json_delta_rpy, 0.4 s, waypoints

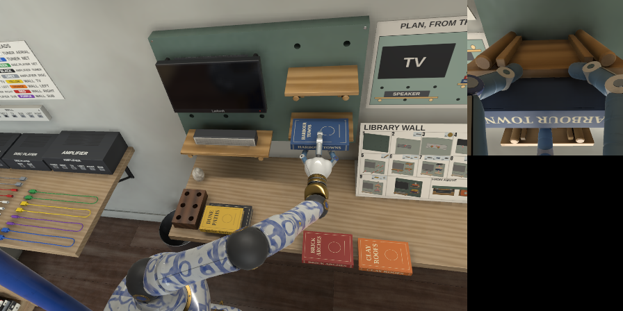R 599 -443 320, 100 -1 7, -3 85 52, 64, tips 0 -38 147, 34 20 147, -36 21 147. Base. Camera -224 -468 1186, 63 27 -73, 20 -96 -18

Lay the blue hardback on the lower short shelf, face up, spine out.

{"arm": {"position": {"x": -51.8, "y": 0.0, "z": 1.2}, "rotation": {"roll": 0.0, "pitch": 0.8, "yaw": 0.3}, "grip": 0.57, "thumb": {"thumb_x": 0.0, "thumb_y": -10.2, "thumb_z": -0.2}, "index": {"index_x": 7.8, "index_y": 4.7, "index_z": 0.2}, "middle": {"middle_x": -5.8, "middle_y": 2.8, "middle_z": -0.6}}, "base": {"forward": 0.0, "left": -0.1, "turn_left": 0.0}}
